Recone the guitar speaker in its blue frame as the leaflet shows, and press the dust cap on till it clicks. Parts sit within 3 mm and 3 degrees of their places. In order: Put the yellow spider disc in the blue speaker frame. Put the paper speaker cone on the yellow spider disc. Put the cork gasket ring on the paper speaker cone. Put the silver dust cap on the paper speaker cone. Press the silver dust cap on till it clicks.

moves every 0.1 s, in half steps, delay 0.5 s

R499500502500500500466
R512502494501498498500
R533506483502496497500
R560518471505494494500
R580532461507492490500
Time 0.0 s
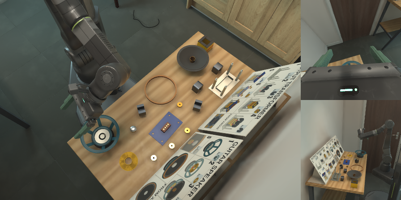C565 R423680315430558458448499585110e415610408

R589548460510490487500
R590560461511488486500
R585568464512488484500
R580576468512488484500
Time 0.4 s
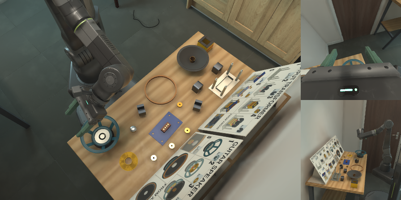C565 R430682312433561457445499584076e419611404

R571584473511488483500
R563592477511490483500
R551594483509492484500
R538594489508492486500
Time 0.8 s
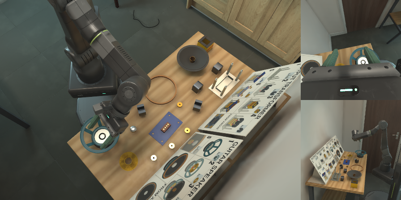C565 R449694303442570458439498579076e432615393

R524578495506494489500
R511556498505496494500
R503530500
R499510502
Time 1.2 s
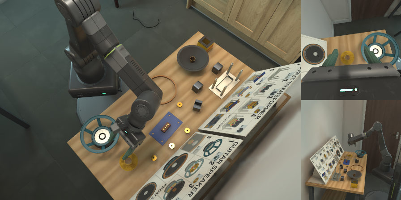C565 R464716297455580460433499574076e442621384

hold
hold
hold
hold
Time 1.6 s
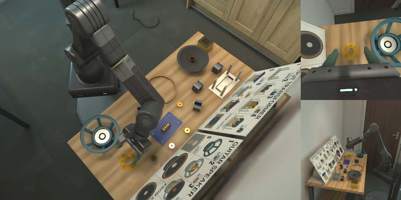C565 R466727297459583462431499572076e447624379

hold
R496498502
hold
R496498502
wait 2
R497516498498500499470
R495534494
R494548491
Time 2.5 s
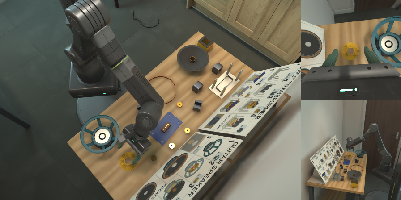C565 R466727297459583461431499572076e447624379

R494550491
R494548491
R493542492
R495532496
R497522500
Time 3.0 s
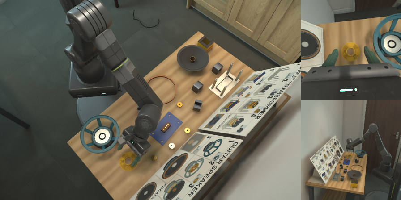C565 R466733295459583461431500573076e449626376

R499518502
R499516502
hold
hold
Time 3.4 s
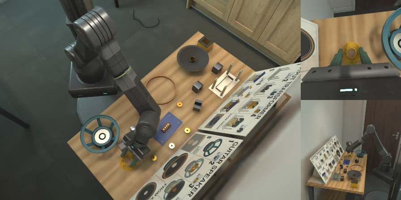C565 R465743294459583461431500572046e452631371

R496498502
R496498502501500498485
hold
R499498502500500500500
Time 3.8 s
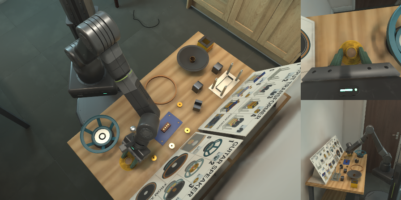C565 R465746294459583461431500572046e454632369

hold
hold
R499498502500500500496
hold
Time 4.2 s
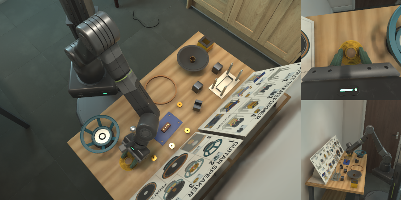C565 R465746294460583461431500572046e453632369

hold
R497476500
R496448502
R494420505498496499500
R487404510500494500500
R477398520500492500500
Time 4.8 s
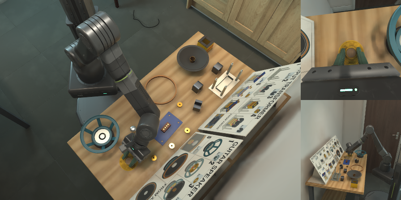C565 R465746294459583461431500572033e453632369

R465404529500492500500
R449420544500492500500
R435440556500492500500
R425470566500492500500
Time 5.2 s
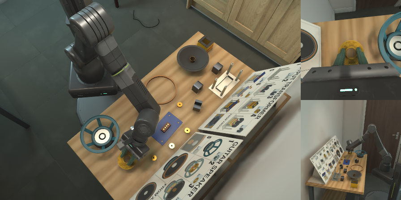C565 R464731294461583460429500571033e447625377

R421496571500492500500
R426518567500492500500
R436530557
R454532540502496501500
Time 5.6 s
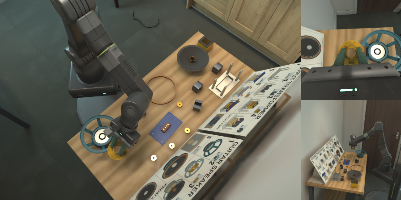C565 R454714303464583458425501566033e432616391

R473526525
R489514512
hold
hold
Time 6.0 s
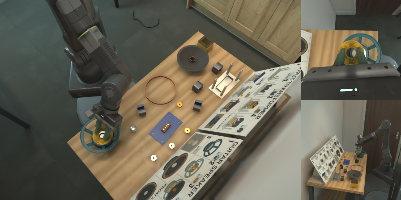C565 R439716317466583455421501562033e420611403

R500500500
hold
hold
R500500500
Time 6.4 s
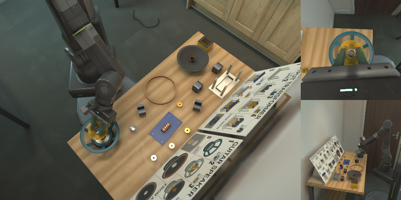C565 R435720320466583456421500561033e419611404

R501502498
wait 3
R497520500
R498542499
R500556497
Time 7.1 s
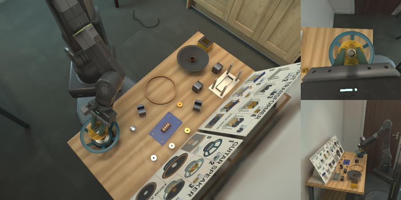C565 R436720320466583456421500561033e420611403

R498556499
R497546500
R499534502
R499524502
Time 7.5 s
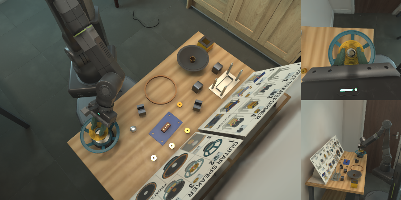C565 R435725320466583456421500561033e422612400

R499518502
R499510502
R499504502500500500511
hold
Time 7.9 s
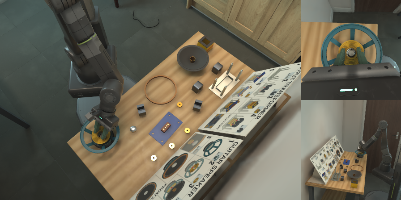C565 R435735320466583456421500561033e428614393

hold
hold
hold
hold
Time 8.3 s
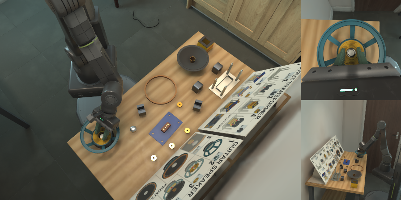C565 R435737320466583456421500561033e429615391

hold
R500498500
hold
hold
hold
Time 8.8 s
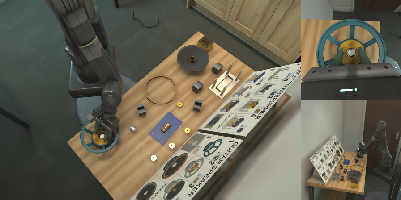C565 R436737320466583456421500561044e429615391

R499476502
R500454500
R511442496500496500500
R529442492499494502500
R561450496497488500500
R589462505497482500493
R601472519499478502500
R601480532499476502500
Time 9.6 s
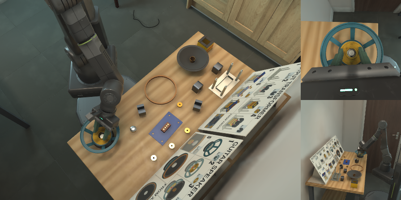C565 R436731319466583456421500561044e425613397

R600484544497474500500
R597488551497472500500
R593492556497470500500
R589496561497468500500
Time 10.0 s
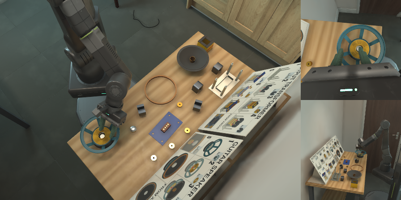C565 R450722319470582451415500552044e426612401

R589498565497468500500
R586500568497466500500
R585500570497466500500
R583502573498466499500
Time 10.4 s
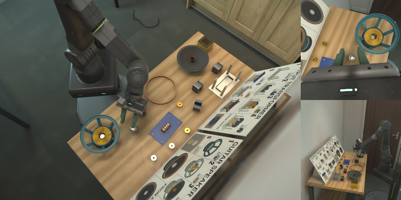C565 R472718329479581445406500534037e430612405

R581504575497466498500
R580504576497464498500
R576504578497464498500
R575506580498466499500
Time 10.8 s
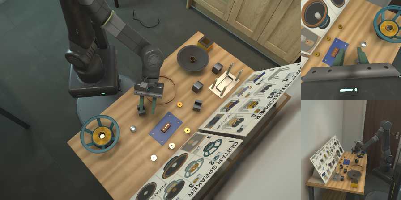C565 R491718343493579439401499511037e433613409

R572508583498466499500
R570508586497466498500
R568508589497468498500
R565510590498468499500
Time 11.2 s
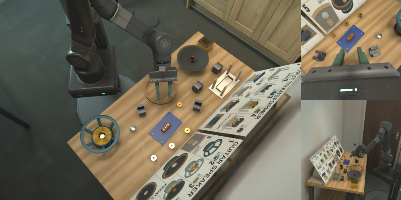C565 R509718359509577437401500486037e438614414

R560512593498470499500
R553512596500472497500
R546514598500472497500
R535516599500474497500
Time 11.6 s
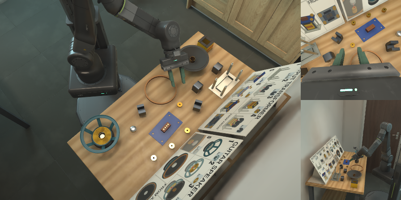C565 R526720380526575440409500460037e443616419

R519516597498478499500
R503516588498480499500
R491514564500486497500
R485510539501492498500
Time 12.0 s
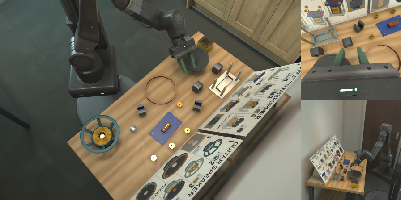C565 R537723398538574445418500443037e449618426

R488504516
R495500504
hold
hold
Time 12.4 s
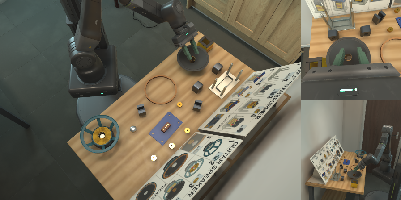C565 R541726418547573450428499431037e450620432

hold
hold
R498498496
hold
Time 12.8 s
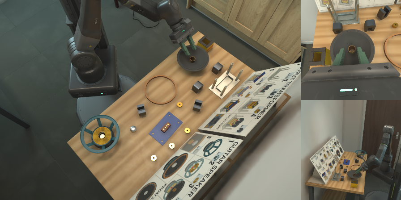C565 R539727421548573452429500429037e450619433

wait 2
R507510488
R517520478
R518524476
R511522483
R504522491
R501520496
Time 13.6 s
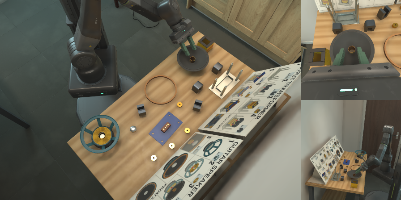C565 R539727421548573452429500429037e450620433

R498518499
R498516499
R498510499
hold
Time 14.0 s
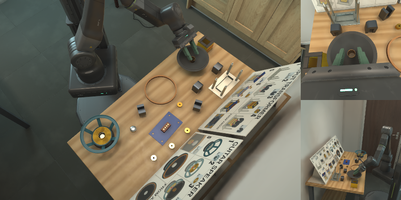C565 R543732417548573452429500430037e456622432

hold
R498498499500500500487
hold
hold
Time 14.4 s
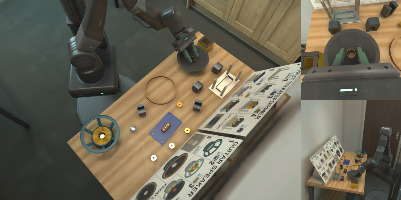C565 R543736417548573452429500430037e459624433

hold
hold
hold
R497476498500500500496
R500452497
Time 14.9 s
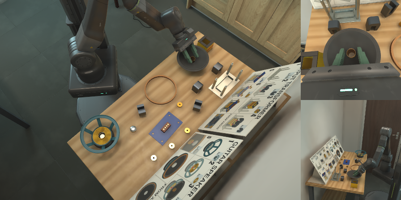C565 R543737417548573451429500430026e459624433

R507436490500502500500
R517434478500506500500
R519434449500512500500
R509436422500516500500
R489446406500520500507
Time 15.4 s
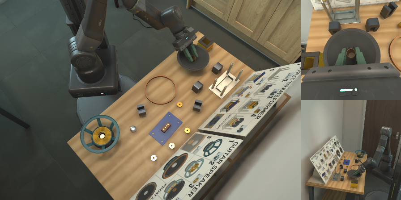C565 R543730416548573452429500430027e455622432

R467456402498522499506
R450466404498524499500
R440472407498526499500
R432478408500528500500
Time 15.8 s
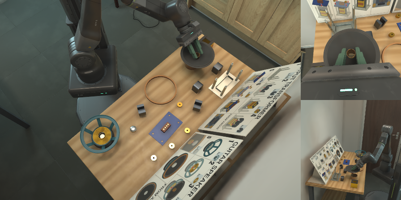C565 R546717404543573448423500436026e450619428

R428482410500528500500
R424484412499528502500
R422486415499530502500
R419490418500532500500
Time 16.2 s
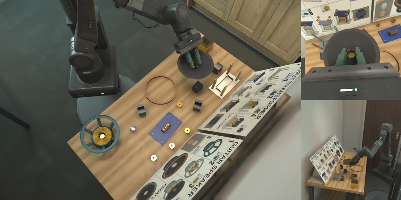C565 R537710387535573441414500449026e442615421

R417492421498532499500
R413494423497530500500
R411494425500530500500
R409496428500532500500
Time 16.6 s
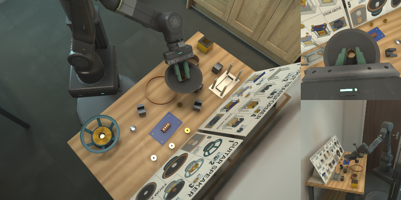C565 R521707368522573435405500468026e434613416

R408498430500532500500
R407502431499530502500
R404502434499530502500
R403502439500528500500
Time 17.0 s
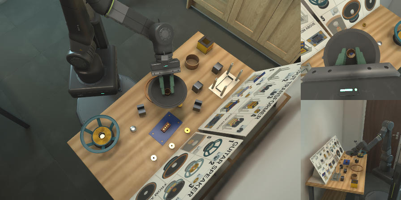C565 R503706351507573432400500490026e428611413

R402506440500528500500
R401508445497528500500
R399512448499526502500
R396514456500524500500
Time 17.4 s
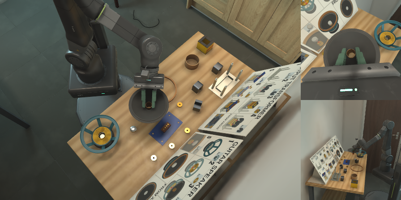C565 R484706337491573432401500513026e423611411

R395516463500522500500
R399520474499520502500
R409522484499516502500
R431520495500512500500
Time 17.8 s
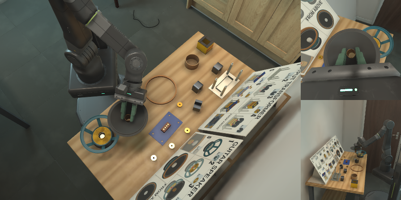C565 R463708325478573435405500532026e420610409

R454514500500508500500
R478506503
hold
hold
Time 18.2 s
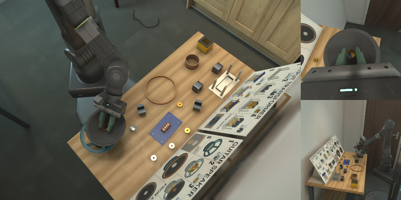C565 R441712319469573439411500546026e416610408

R500500500
hold
hold
R499500502
